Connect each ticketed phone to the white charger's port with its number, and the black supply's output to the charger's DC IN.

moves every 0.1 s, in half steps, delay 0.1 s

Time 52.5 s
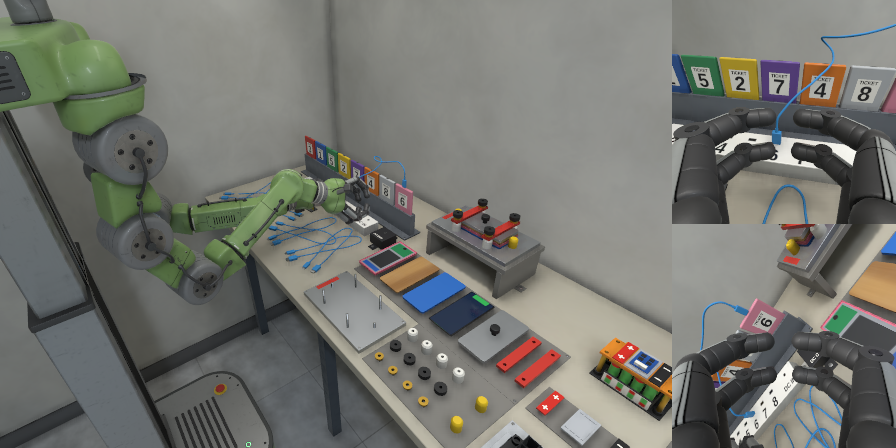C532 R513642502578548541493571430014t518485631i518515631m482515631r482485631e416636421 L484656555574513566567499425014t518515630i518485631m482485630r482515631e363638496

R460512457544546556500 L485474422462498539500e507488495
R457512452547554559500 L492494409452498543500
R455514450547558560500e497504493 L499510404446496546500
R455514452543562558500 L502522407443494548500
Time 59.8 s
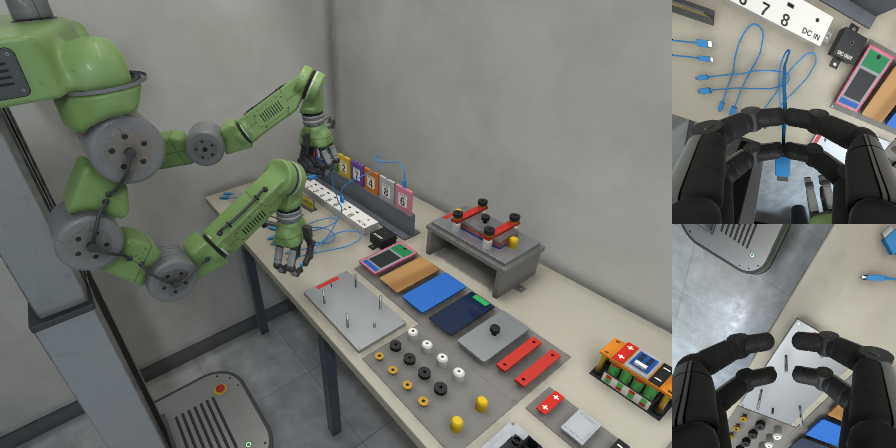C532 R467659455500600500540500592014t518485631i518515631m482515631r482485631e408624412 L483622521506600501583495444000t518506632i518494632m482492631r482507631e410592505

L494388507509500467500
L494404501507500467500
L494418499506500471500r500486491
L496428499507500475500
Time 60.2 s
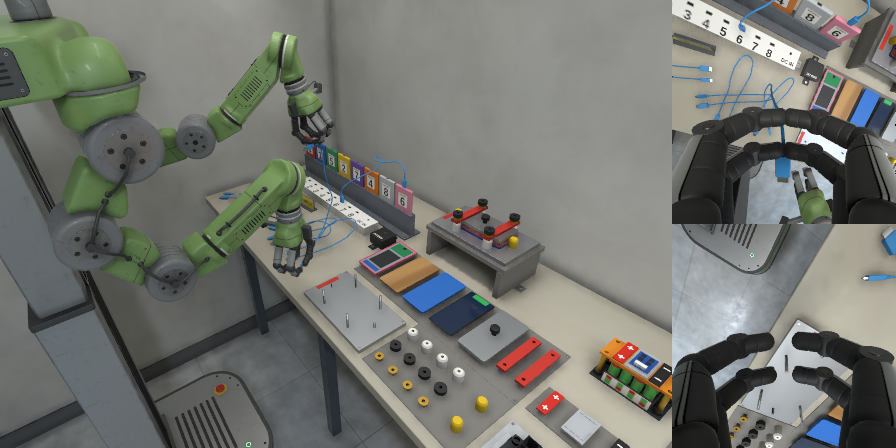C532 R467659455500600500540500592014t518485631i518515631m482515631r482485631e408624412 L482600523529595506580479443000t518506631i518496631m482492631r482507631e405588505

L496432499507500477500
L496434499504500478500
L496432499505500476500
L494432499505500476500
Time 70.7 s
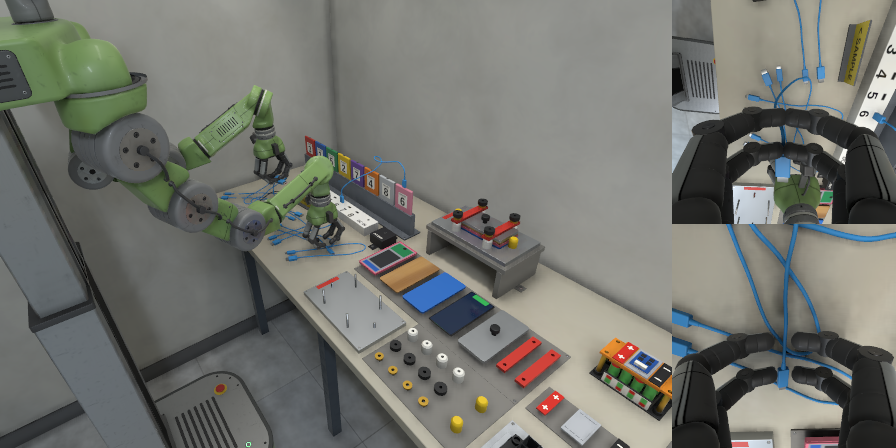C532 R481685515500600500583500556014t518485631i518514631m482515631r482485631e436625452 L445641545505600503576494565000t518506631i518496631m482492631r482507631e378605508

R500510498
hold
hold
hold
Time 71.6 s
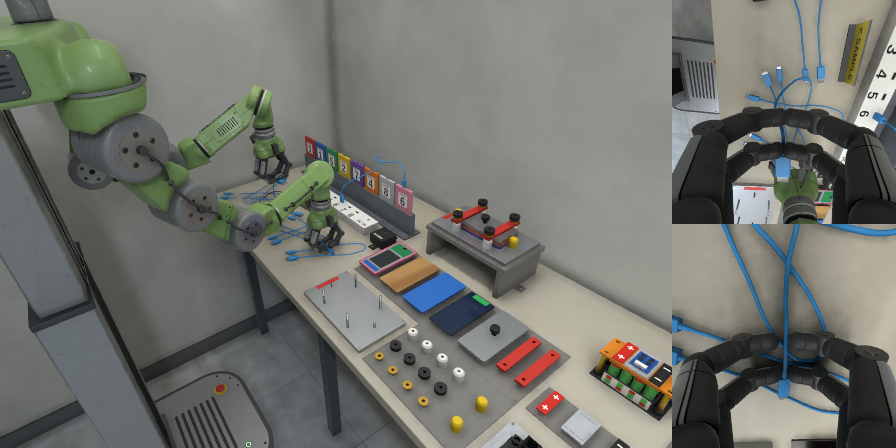C532 R481687515500600500583500556006t518489630i518511631m482510631r482490631e436625452 L445641545505600503576494565000t518506631i518496631m482492631r482507631e378605508

Rt500503500i500495500m500495500r500505500
Rt500504500i500495500m500500499r500500499
Ri500494500m500500499
Rt500499500i500494499
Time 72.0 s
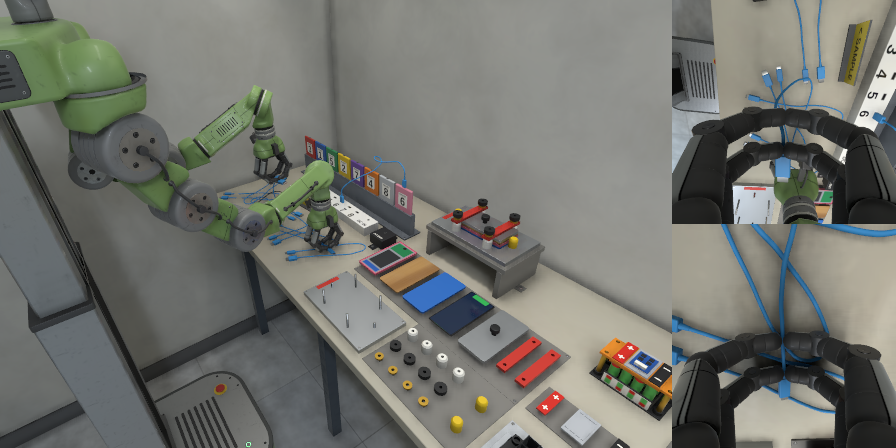C532 R481687515500600500583500556000t518491631i518507632m482508632r482492632e436625452 L444641545505600503576494565000t518506631i518496631m482492631r482507631e378605508

Rt500501499i500497498m500497499r500503499
Rt500504497i500493495m500493497r500507497
hold
Ri500494496
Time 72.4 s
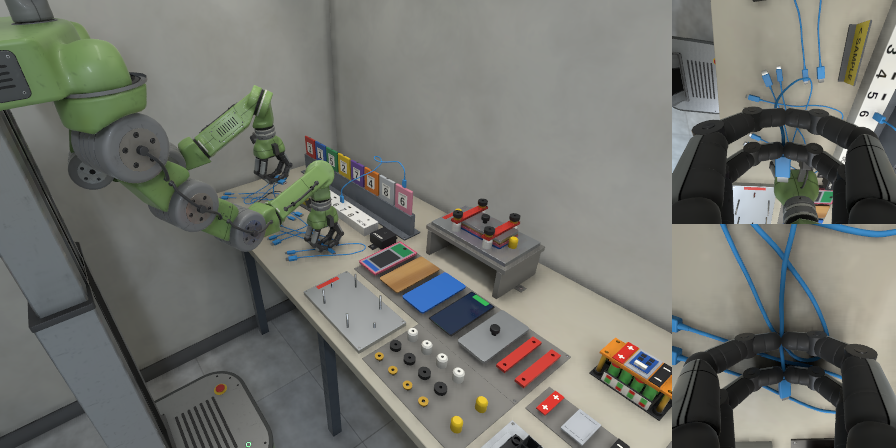C532 R481687515500600500583500556000t518491631i518506632m482507631r482492631e436625452 L445641545505600503576494565000t518506631i518496631m482492631r482507631e378605508

Ri500493496m500494497
Rt500505497i500493495m500493496r500508496
Rt500506497i500492494m500492495
Ri500491494r500509495
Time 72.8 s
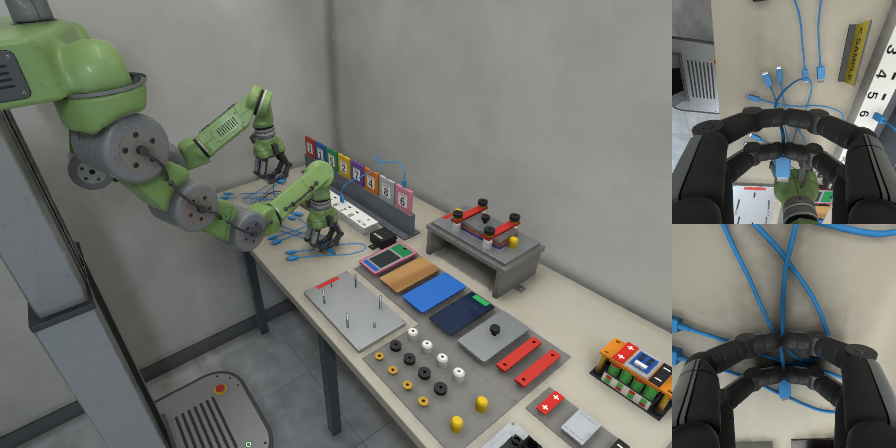C532 R481687515500600500583500556000t518491631i518505631m482507631r482492631e436625452 L445641545505600503576494565000t518506631i518496631m482492631r482507631e378605508

Rt500507496i500490493m500491494r500510494
Ri500489493m500490494r500511494
R498498498m500489493r500512493
R498494498t500508496i500488492
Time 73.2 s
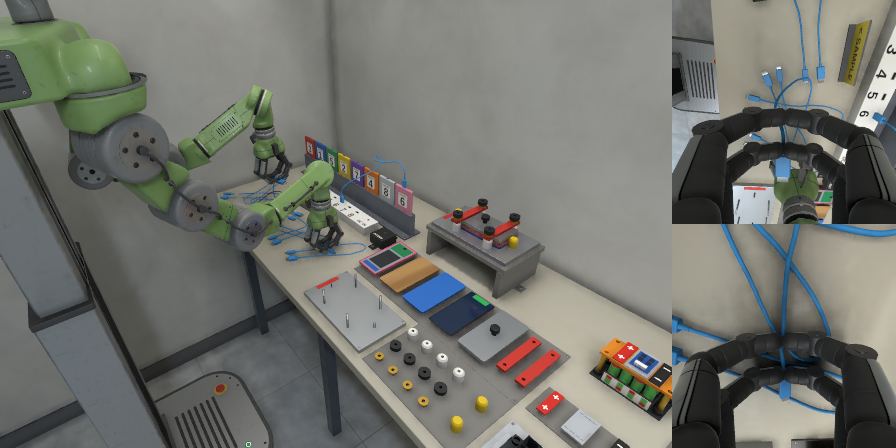C532 R481687515500600500583500556000t518492630i518505631m482507631r482492631e436625452 L445641545505600503576494565000t518506631i518496631m482492631r482507631e378605508

R498484498t500507496i500489493
R500476500t500504497i500492495m500493496r500508496
R498474500t500504498i500493496m500494497r500506497
R498480498
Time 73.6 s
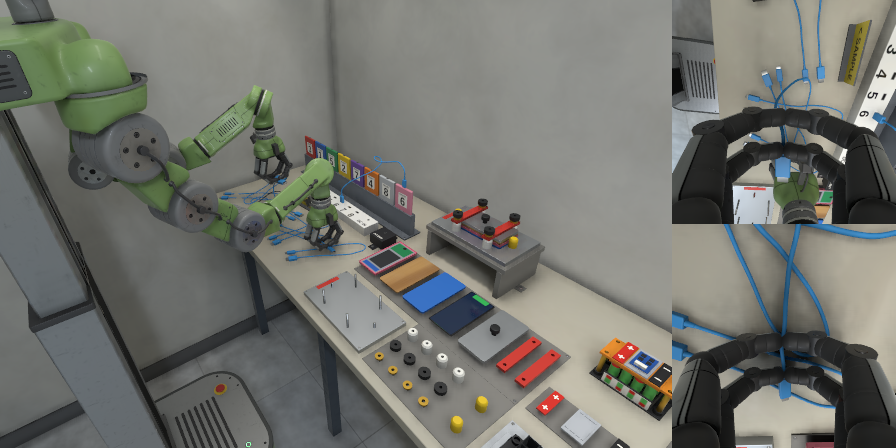C532 R481685515500600500583500556000t518492630i518506631m482507631r482492631e436625452 L445641545505600503576494565000t518506631i518496631m482492631r482507631e378605508

R498490498t500504498
hold
hold
hold
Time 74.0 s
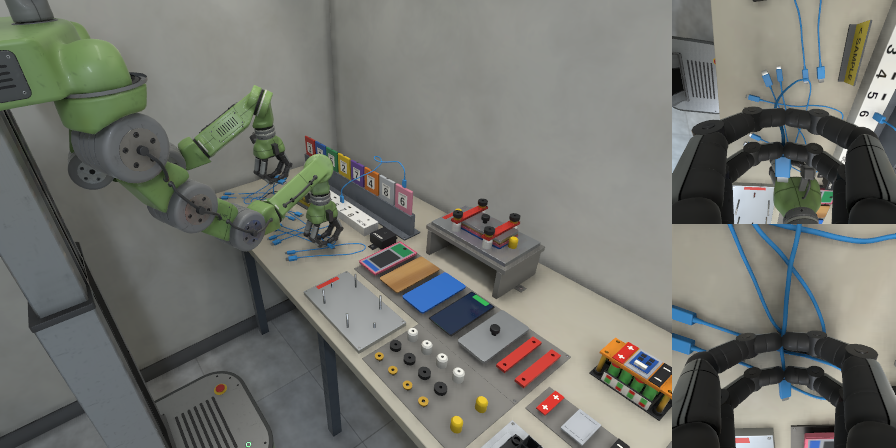C532 R481682515500600500583500556000t518492631i518506631m482507631r482492631e436624452 L445641545505600503576494565000t518506631i518496631m482492631r482507631e378605508

R498488498
R498478498
hold
hold
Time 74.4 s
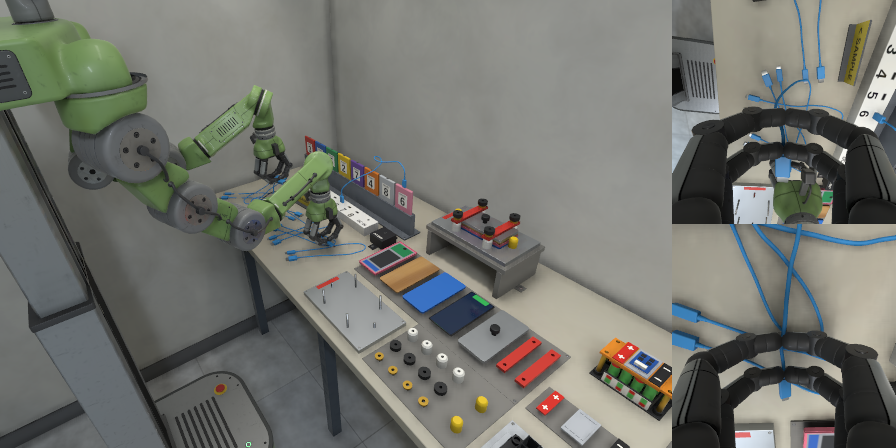C532 R481680515500600501583500556000t518492631i518506631m482507631r482492631e436624452 L445641545505600503576494565000t518506631i518496631m482492631r482507631e378605508

R498498498 L498504498
R500494498 L500514498
R500476498500488500500 L500538498
R500458498500472500500 L500562498502502500500
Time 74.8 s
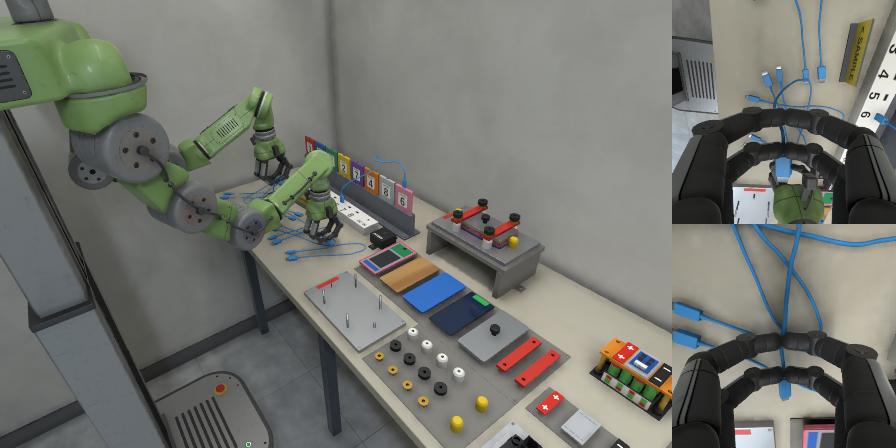C532 R481679515500600500582500557000t518492631i518506631m482507631r482492631e437624452 L445643545505600503576494565000t518506631i518496631m482492631r482507631e378606508

R504448499500448498500 L505576497502514500500
R507448497501428496500m500493496r500507496 L511576498502530500500
R507452495499412494500t500505497i500492494m500492495r500508495 L518560502502548500500
R507454495499402494500t500506496i500490493m500491494r500510494 L524542503504562501500
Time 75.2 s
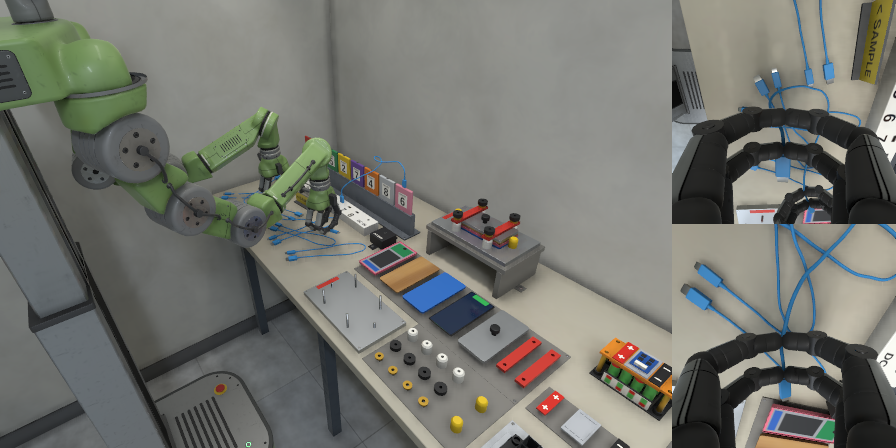C532 R483669515502600501554498584000t518492631i518506631m482507631r482492631e437622453 L446659545504600503584495554000t518506631i518496631m482492631r482507631e378614507

R507456497497398495500t500507496i500489493m500490494r500511494 L528526504504572501500
R509456498497398495500i500488492m500489493r500512493 L528522502504576501500
R507456497497400493500t500508495i500487491m500487492r500513492 L528522504504576501500
R507456495497400493500 L528522504504576501500
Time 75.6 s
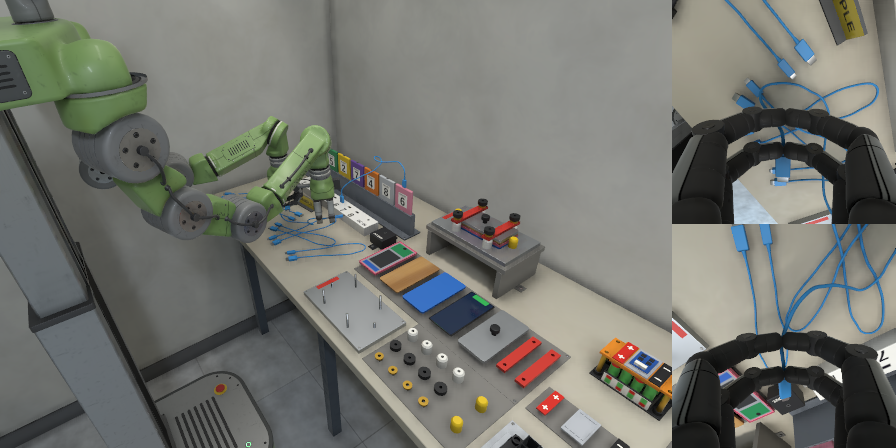C532 R484660515504600502486498599000t518492630i518506631m482507631r482492631e438619453 L452665546504600503600496506000t518506631i518496631m482492631r482507631e381614509

R507456497495400493500 L528522504504576501500
R507456497493400493500 L526520501504572499500
R507456497494398491500 L522516502504564499500
R507456497494400491500 L516510501506554499500
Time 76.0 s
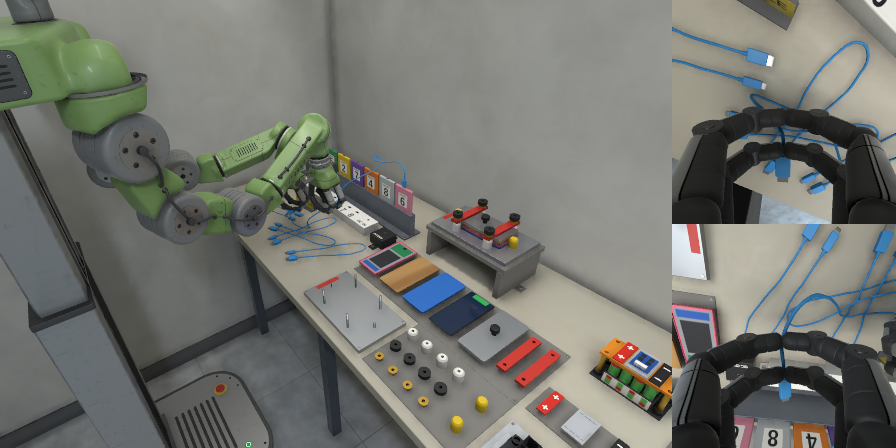C532 R486651514507600504425503566000t518492630i518506631m482507631r482492631e438615453 L458670547505600503589497455000t518506631i518496631m482492631r482507631e386613510

R507456495492400490500 L508500500507540497500
R507456495491400492500 L502496498507528495500
R505462497491400492500 L498490498507520493500
R502468498489400492500 L498490498507516493500
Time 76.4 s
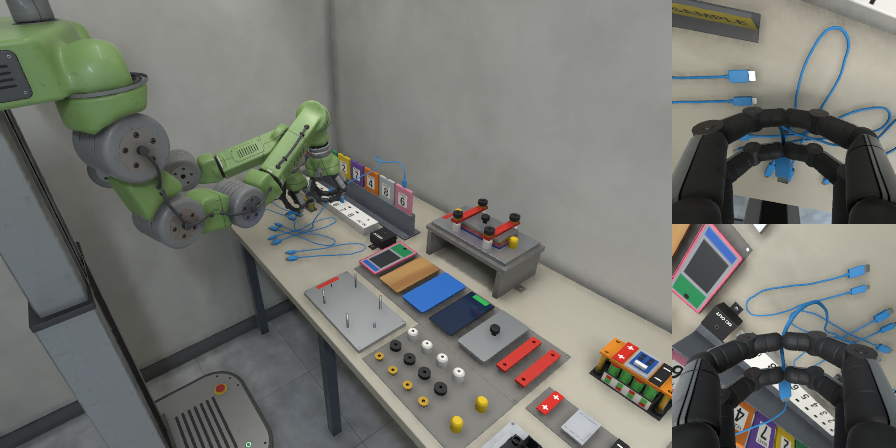C532 R488643514510599505401510501000t518492630i518505631m482507631r482492631e438609453 L460670548508600506574498433000t518506631i518496631m482492631r482507631e386613510

R500478498489400492500 L498490498507514495500
R500484498489400492500 L500488498507516493500
R500488498489400492500 L506482499513514488500
R498490498487400491500 L513472498518510481500
